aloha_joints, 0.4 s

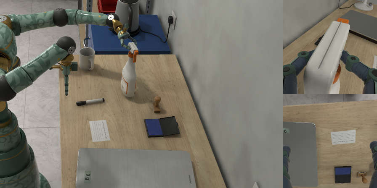R joints 162 64 -128 102 121 -109 -56, 313 -293 318, 0 0 -100, 0 100 0, 83, tips 0 -50 96, 0 49 97. L joints 96 22 -81 47 -40 45 -149, 615 24 267, 45 -84 -31, -88 -47 0, 19, tips 0 15 95, 0 -15 96. Torso joints 410. Camera 283 -1509 1314, 20 74 -64, 98 -16 11
[1.671, 0.392, -1.420, 0.816, -0.700, 0.792, -2.596, 0.22, 0.000, 0.015, 0.095, 0.000, -0.015, 0.096, 2.820, 1.118, -2.236, 1.785, 2.111, -1.904, -0.980, 1.00, 0.000, -0.050, 0.096, 0.000, 0.049, 0.097, 0.410]

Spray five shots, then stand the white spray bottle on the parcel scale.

[1.679, 0.431, -1.371, 0.827, -0.660, 0.964, -2.664, 0.05, 0.000, -0.013, 0.077, 0.000, 0.025, 0.061, 2.820, 1.119, -2.236, 1.787, 2.110, -1.904, -0.980, 1.00, 0.000, -0.049, 0.096, 0.000, 0.049, 0.097, 0.410]
